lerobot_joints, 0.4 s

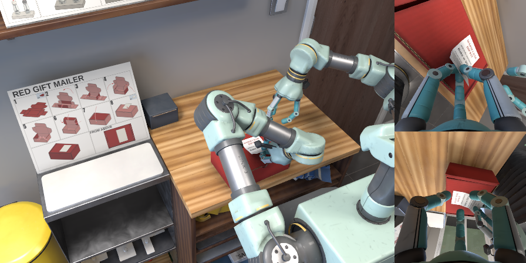R joints 104 33 -87 90 -101 104 43, 519 -105 165, -2 30 -95, -96 26 10, 42, tips 0 -29 147, 25 15 147, -25 15 147. L joints 114 2 -105 131 -153 115 96, 436 -18 110, 71 4 -71, 71 4 71, 0, tips 0 7 146, 6 -4 146, -5 -4 145. Torso joints 287. Base. Camera -223 509 981, 66 -28 -69, -40 -92 -1
{"right_j1.pos": 104.4, "right_j2.pos": 33.2, "right_j3.pos": -86.7, "right_j4.pos": 90.4, "right_j5.pos": -100.8, "right_j6.pos": 104.3, "right_j7.pos": 42.8, "right_grip.pos": 29, "right_thumb_x.pos": 0.0, "right_thumb_y.pos": -28.7, "right_thumb_z.pos": 146.8, "right_index_x.pos": 24.9, "right_index_y.pos": 14.5, "right_index_z.pos": 146.8, "right_middle_x.pos": -25.2, "right_middle_y.pos": 14.8, "right_middle_z.pos": 146.5, "left_j1.pos": 114.5, "left_j2.pos": 2.0, "left_j3.pos": -105.2, "left_j4.pos": 130.8, "left_j5.pos": -152.5, "left_j6.pos": 115.0, "left_j7.pos": 95.5, "left_grip.pos": 0, "left_thumb_x.pos": 0.0, "left_thumb_y.pos": 6.8, "left_thumb_z.pos": 146.0, "left_index_x.pos": 6.2, "left_index_y.pos": -4.0, "left_index_z.pos": 146.2, "left_middle_x.pos": -4.7, "left_middle_y.pos": -4.5, "left_middle_z.pos": 144.8, "t1.pos": 287.0, "forward.pos": 0.0, "left.pos": 0.0, "turn_left.pos": 0.0}

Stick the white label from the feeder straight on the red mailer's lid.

{"right_j1.pos": 104.4, "right_j2.pos": 33.2, "right_j3.pos": -86.7, "right_j4.pos": 90.4, "right_j5.pos": -100.8, "right_j6.pos": 104.3, "right_j7.pos": 42.8, "right_grip.pos": 29, "right_thumb_x.pos": 0.0, "right_thumb_y.pos": -28.6, "right_thumb_z.pos": 146.9, "right_index_x.pos": 24.8, "right_index_y.pos": 14.5, "right_index_z.pos": 146.9, "right_middle_x.pos": -25.1, "right_middle_y.pos": 14.6, "right_middle_z.pos": 146.6, "left_j1.pos": 114.5, "left_j2.pos": 2.2, "left_j3.pos": -105.3, "left_j4.pos": 131.1, "left_j5.pos": -152.6, "left_j6.pos": 115.1, "left_j7.pos": 95.6, "left_grip.pos": 6, "left_thumb_x.pos": 0.0, "left_thumb_y.pos": -7.9, "left_thumb_z.pos": 137.2, "left_index_x.pos": -12.6, "left_index_y.pos": 7.4, "left_index_z.pos": 132.2, "left_middle_x.pos": 11.4, "left_middle_y.pos": 7.1, "left_middle_z.pos": 132.4, "t1.pos": 287.0, "forward.pos": 0.1, "left.pos": 0.0, "turn_left.pos": 0.0}
